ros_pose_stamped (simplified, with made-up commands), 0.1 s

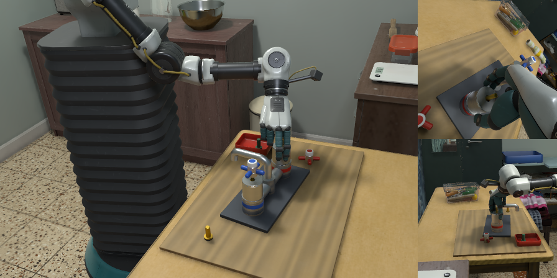R 521 -302 99, -1 1 -100, 4 -100 -1, 58, tips 15 10 125, 24 83 126, 6 83 125, -10 40 66, -21 39 60. Base. Camera 512 -1253 682, -16 85 -50, 99 15 -7
pose: {position: {x: 0.5213, y: -0.3025, z: 0.0993}, orientation: {x: -1.000, y: -0.019, z: 0.004, w: 0.004}}
gripper: {position: 0.0580}
thumb: {thumb_x: 0.0148, thumb_y: 0.0102, thumb_z: 0.1246}
index: {index_x: 0.0238, index_y: 0.0833, index_z: 0.1257}
middle: {middle_x: 0.0061, middle_y: 0.0830, middle_z: 0.1250}
ring: {ring_x: -0.0099, ring_y: 0.0400, ring_z: 0.0660}
little: {little_x: -0.0213, little_y: 0.0389, little_z: 0.0596}
base: {forward: 0.0000, left: 0.0000, turn_left: 0.000}

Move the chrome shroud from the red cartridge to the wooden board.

pose: {position: {x: 0.5215, y: -0.3025, z: 0.0995}, orientation: {x: -1.000, y: -0.019, z: 0.004, w: 0.004}}
gripper: {position: 0.0488}
thumb: {thumb_x: 0.0148, thumb_y: 0.0152, thumb_z: 0.1246}
index: {index_x: 0.0238, index_y: 0.0784, index_z: 0.1257}
middle: {middle_x: 0.0061, middle_y: 0.0780, middle_z: 0.1259}
ring: {ring_x: -0.0099, ring_y: 0.0401, ring_z: 0.0661}
little: {little_x: -0.0211, little_y: 0.0389, little_z: 0.0596}
base: {forward: -0.0001, left: -0.0002, turn_left: 0.000}
